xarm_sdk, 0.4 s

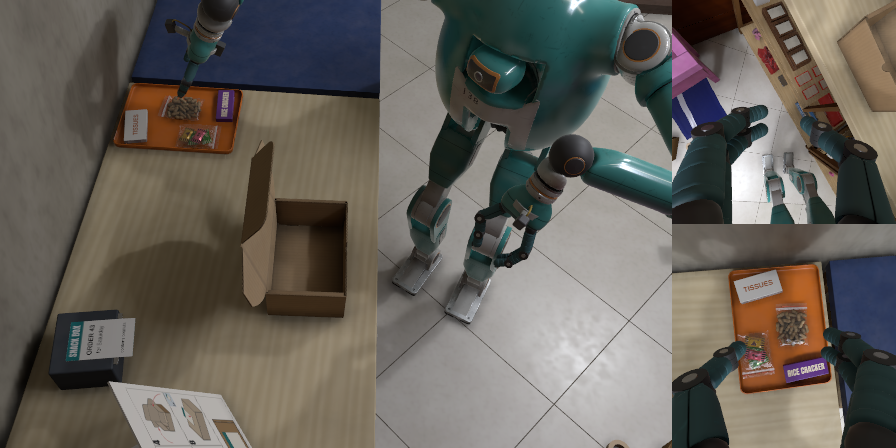R 433 -614 150, 12 -41 -90, -90 -43 7, 85, tips 0 -52 146, 12 51 147, -12 50 146. L 488 158 150, 41 -23 -88, -7 -97 21, 35, tips 0 27 145, 12 -25 146, -12 -26 146. Base. Camera 1248 238 1171, -51 -28 -81, -53 85 4
right.set_servo_cartesian([432.9, -613.6, 149.8, 175.4, -25.1, -62.7])
right.set_gripper_position(573)
right.move_thumb(0.0, -51.6, 145.7)
right.move_index(11.5, 50.9, 146.8)
right.move_middle(-11.5, 50.0, 146.4)
left.set_servo_cartesian([488.0, 157.9, 150.2, 166.5, -24.5, 1.3])
left.set_gripper_position(238)
left.move_thumb(0.0, 26.9, 145.4)
left.move_index(11.5, -25.4, 146.3)
left.move_middle(-11.5, -25.6, 146.5)
base.move(0.0, 0.0, 0.0)

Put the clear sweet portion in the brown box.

right.set_servo_cartesian([467.9, -571.5, 82.8, 177.2, -14.5, -58.7])
right.set_gripper_position(483)
right.move_thumb(0.0, -49.7, 145.6)
right.move_index(11.5, 42.3, 146.8)
right.move_middle(-11.5, 40.8, 146.4)
left.set_servo_cartesian([488.5, 157.8, 150.3, 166.5, -24.5, 1.3])
left.set_gripper_position(239)
left.move_thumb(0.0, 27.2, 145.4)
left.move_index(11.5, -25.4, 146.2)
left.move_middle(-11.5, -25.7, 146.4)
base.move(0.1, 0.1, 0.0)
